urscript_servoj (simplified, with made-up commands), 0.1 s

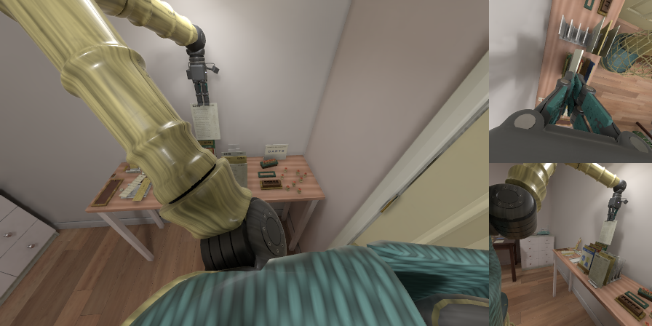R joints 141 15 -86 96 37 -78 71, 315 -821 433, -3 12 -99, -15 98 13, 2. Torso joints 637. Head -85 41. Camera 58 -85 714, 7 -75 -66, -100 -9 0
servoj([2.4626, 0.2551, -1.5078, 1.6779, 0.6522, -1.3678, 1.2457])
rq_move(250)
set_torso([0.637])
set_head([-1.4819, 0.7158])

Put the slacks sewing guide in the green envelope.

servoj([2.4346, 0.2455, -1.4612, 1.6750, 0.6814, -1.3565, 1.2808])
rq_move(255)
set_head([-1.4794, 0.7156])
